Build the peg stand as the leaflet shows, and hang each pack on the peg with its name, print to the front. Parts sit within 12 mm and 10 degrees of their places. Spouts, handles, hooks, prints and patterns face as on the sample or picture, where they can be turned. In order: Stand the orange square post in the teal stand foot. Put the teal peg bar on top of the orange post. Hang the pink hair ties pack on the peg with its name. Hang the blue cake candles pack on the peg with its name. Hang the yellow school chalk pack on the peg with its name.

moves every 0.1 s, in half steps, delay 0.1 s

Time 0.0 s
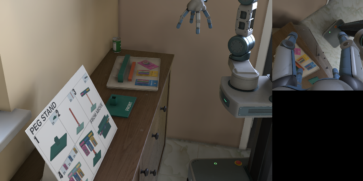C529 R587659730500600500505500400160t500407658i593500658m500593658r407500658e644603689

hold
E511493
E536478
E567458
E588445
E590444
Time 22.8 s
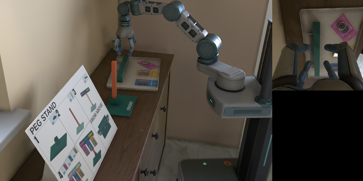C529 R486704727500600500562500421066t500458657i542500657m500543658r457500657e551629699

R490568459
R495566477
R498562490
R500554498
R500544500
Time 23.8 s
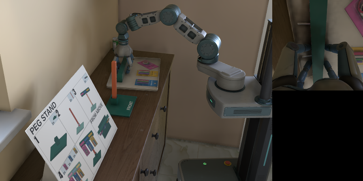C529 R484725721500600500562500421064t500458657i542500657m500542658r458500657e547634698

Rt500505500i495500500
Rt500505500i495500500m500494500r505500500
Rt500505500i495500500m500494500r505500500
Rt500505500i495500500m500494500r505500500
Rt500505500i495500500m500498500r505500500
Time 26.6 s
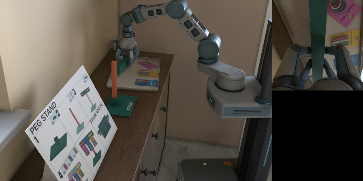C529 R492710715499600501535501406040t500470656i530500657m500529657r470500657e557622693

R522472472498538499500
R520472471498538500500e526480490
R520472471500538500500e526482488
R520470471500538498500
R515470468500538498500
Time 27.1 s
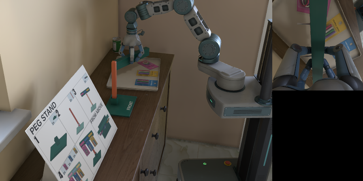C529 R497703708500600500500500400040t500470656i530500657m500529657r470500657e564616689

R513472466500538500500
R513472466500538500500
R513472466500538500500
R510472465500538500500
R508470463500538500500
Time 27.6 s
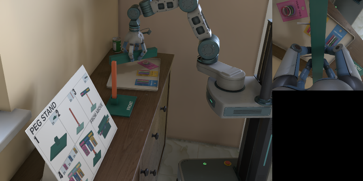C529 R500695699500600501465501407040t500470656i530500657m500529657r470500657e569611684

R506470464498538499500
R506472464498538499500
R506474464500538500500
R505474462500538500500
R502472463500538500500
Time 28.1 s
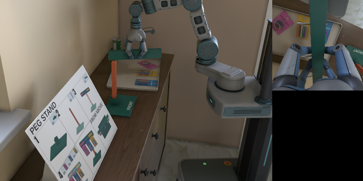C529 R502688689500600500434500425040t500470656i530500657m500529657r470500657e572608678

R500472465500538500500
R502474463500538500500
R501474461500538500500
R499474461500538500500
R495474462500538500500
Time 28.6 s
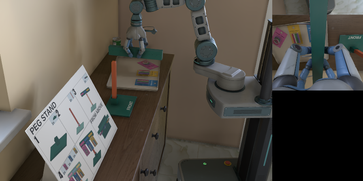C529 R502681678500600501412500453040t500470656i530500657m500529657r470500657e574607673

R495476462500538500500
R495476462500538500500
R495476462498538500500
R495478462498538500500
R493478463500538500500
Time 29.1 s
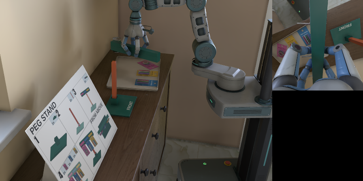C529 R501675668500600500401500487040t500470656i530500657m500529657r470500657e573606668

R493478463500538500500
R493478463500538500500
R492480465500538500500e491502488
R489480463500538500500
R492482465500538500500
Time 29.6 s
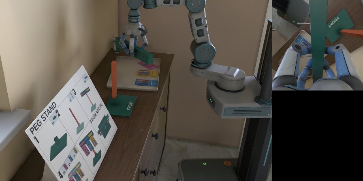C529 R499670659500600501403500523040t500470656i530500657m500529657r470500657e571606663

R492484465500538500500
R490484465500538500500
R488484468500538500500
R488484468500538500500t500518493i470500484
R488486468500538502500
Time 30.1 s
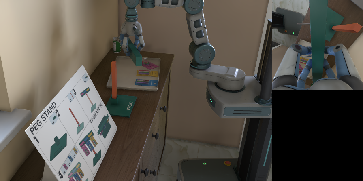C529 R496666649500600501417500556040t500470656i530500657m500529657r470500657e567607657

R488488468500538500500
R489488470500536500500e487502462
R487490472500534500500e487498435
R493494477500528502500e493498434
R495498481500520502500e501500452
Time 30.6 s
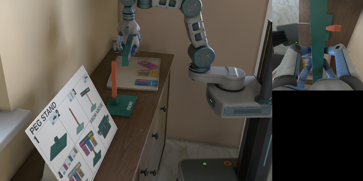C529 R492663642500600500439500579040t500470656i530500657m500529657r470500657e563607645

R499502494500512500500e505500478
R502502500
hold
R500496498500500502500
hold
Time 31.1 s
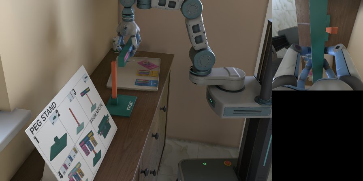C529 R492663641500600500444500583040t500470656i530500657m500529657r470500657e564607642

R500498500500500500500
hold
hold
hold
R489498490
R484498483
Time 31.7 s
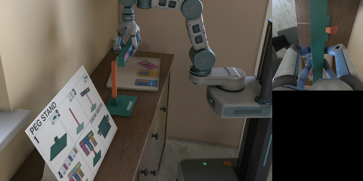C529 R492663640500600500444500583040t500470656i530500657m500529657r470500657e563607642

R483500479502500500500
R482500477
R469498466
R456498453
R448500446
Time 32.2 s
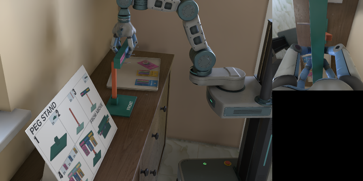C529 R485663633500600500444500583040t500470656i530500657m500529657r470500657e554611638

R453500447
R469502462
R483504479
R492506494
R498510499
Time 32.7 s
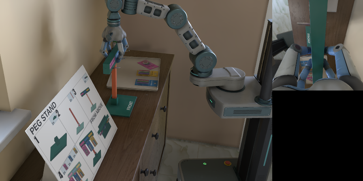C529 R476664623500600501444499583040t500470656i530500657m500529657r470500657e545617634

R500516500
R502522501
R500528502i470499484m500471485r529499484
R500532500e500502492
R502522500e497506488
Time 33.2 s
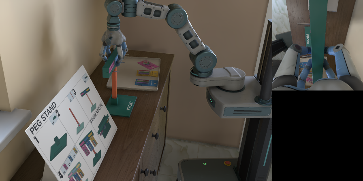C529 R476670623500600501444499583040t500470656i530500657m500529657r470500656e546617634

hold
hold
hold
hold
R500504500t500515493i475499488m500475488r524499489
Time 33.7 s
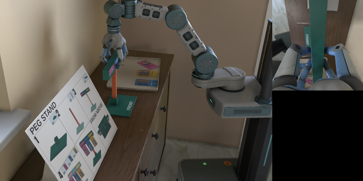C529 R476672623499600501444499583040t500470656i530500657m500529657r470500656e546617633

Rt500507499i486499496m500482494r507499498
Rt500481506i520499508m500508504r479499508
Rt500453506i565500500m500542507r435500500
Rt500448502i591500481m500555503r411500481
Rt500457495m500548498
